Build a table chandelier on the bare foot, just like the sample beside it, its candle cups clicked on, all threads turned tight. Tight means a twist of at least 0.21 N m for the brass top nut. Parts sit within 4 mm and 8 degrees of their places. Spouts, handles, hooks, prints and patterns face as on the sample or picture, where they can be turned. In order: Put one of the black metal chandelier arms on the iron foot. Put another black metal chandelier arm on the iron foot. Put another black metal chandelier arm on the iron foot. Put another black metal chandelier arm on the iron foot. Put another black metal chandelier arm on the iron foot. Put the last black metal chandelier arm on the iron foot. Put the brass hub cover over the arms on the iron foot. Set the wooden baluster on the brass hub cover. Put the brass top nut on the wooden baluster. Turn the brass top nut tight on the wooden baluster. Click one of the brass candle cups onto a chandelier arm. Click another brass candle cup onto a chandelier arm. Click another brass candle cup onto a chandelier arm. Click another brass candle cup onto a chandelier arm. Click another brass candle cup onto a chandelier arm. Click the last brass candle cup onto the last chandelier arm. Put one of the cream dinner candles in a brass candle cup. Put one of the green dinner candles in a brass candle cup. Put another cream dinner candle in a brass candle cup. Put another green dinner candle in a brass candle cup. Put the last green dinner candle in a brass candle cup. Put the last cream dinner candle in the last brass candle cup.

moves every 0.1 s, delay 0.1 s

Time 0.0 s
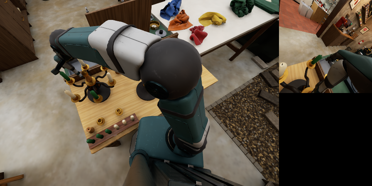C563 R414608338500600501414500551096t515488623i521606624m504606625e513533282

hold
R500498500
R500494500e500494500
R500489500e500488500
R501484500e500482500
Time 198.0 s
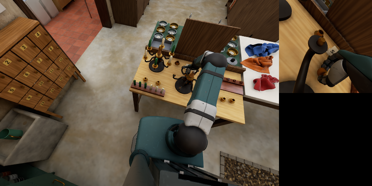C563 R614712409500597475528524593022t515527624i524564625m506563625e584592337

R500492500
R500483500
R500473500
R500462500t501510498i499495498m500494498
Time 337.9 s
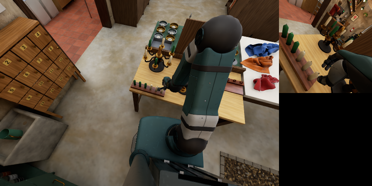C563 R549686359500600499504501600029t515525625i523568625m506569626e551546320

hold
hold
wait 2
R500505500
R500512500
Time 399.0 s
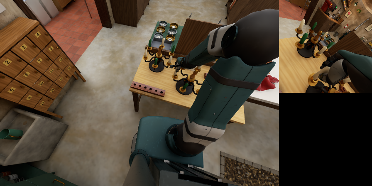C563 R570656380503600499516500599011t515532624i524558626m506559625e557533301

hold
hold
hold
hold
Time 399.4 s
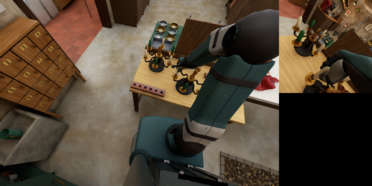C563 R572657381504600499516500599011t515532624i524558626m506559625e558533302

hold
hold
R500500500
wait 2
R500505500500501500500
R500510500501501501500
R500516500502502501500
R501520500502502501500
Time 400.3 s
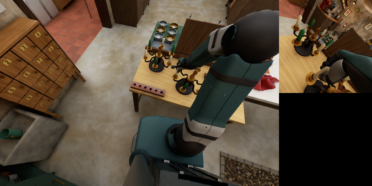C563 R572660381503600500517499598011t515532624i524558626m506559625e559535305

R501517500
R500513499501501500500
R500510499
R500506499
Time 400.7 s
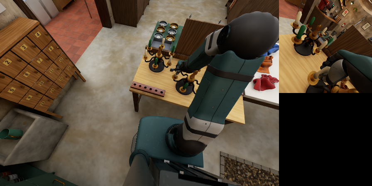C563 R572666381502600503519497598011t515532624i524558626m506559625e560538309

hold
hold
R500506499
R500508500
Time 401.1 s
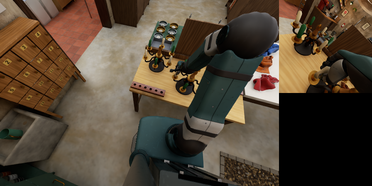C563 R572667381502600503519497598011t515532624i524558626m506559625e560538309

R500507500
Rt501518494
hold
hold
R500507499
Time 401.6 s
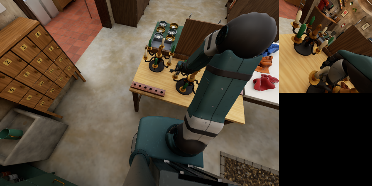C563 R572667382502600503519497598011t515533624i524558626m506559625e560538310

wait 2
R500504499t500509498i499495499m500496499
R500502499t500501500i500499500m500499500
R500502500t500498500i500502500m500502500
R500501500t500496500i500504500m500504500
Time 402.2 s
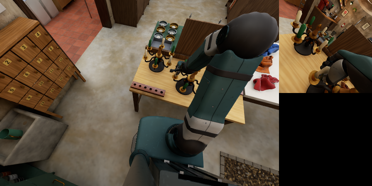C563 R572666381502600502519497598014t515531624i525559626m506560625e560538309

R500497499t500490500i501513499m500512500
R500489499500500500500t501483500i499519499m500519500
R500478500t500489500i499514500m500513500
R501470499t500495500i499506500
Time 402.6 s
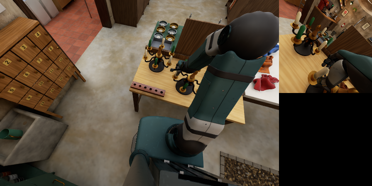C563 R572662381502600502519497598045t515517624i524576625m506577625e559535305

R506468497499502501500
R514471493497504501500
R526476487496507501500
R537480481496510502500
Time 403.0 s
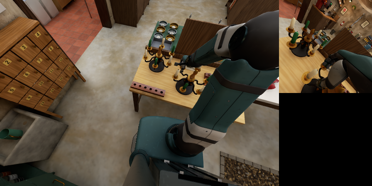C563 R578649378501600499526501597046t515516624i524577625m506577625e558529294

R543485478496512502500
R545489477496512502500
R546490477496512502500
R547490477496512502500
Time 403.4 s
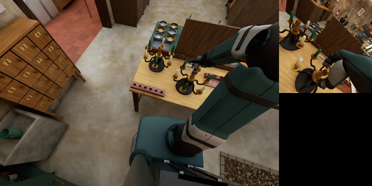C563 R596643368497600493543507590046t515516624i524577625m506577625e562527287

R548491476496513502500
R548491475496513502500
R548491476496512502500
R547491476496512502500
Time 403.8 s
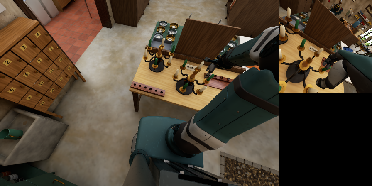C563 R616639358492599489559514580046t515516624i524577625m506577625e566527284

R542492478497511502500
R535494481497509502500
R525496486498506501500
R516497491499503500500
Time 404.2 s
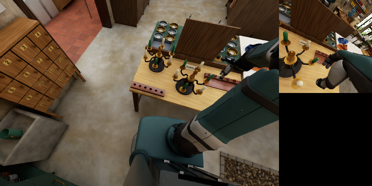C563 R630636351486598486568519571046t515516624i524577625m506577625e570528283

R508498495499501500500
hold
hold
hold
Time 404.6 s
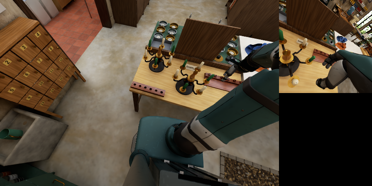C563 R632635350486598486569520570046t515516624i524577625m506577625e571528283

hold
hold
hold
hold
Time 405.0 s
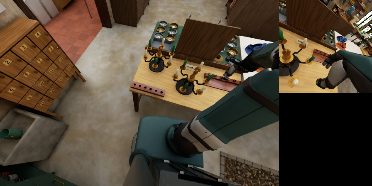C563 R632636350486598486569520570046t515516624i524577625m506577625e571528283

hold
hold
hold
hold
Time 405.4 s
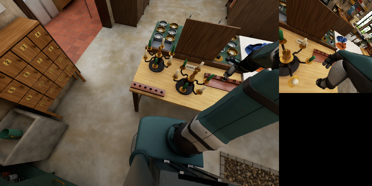C563 R632636350486598486569520570046t515516624i524577625m506577625e571528283

done
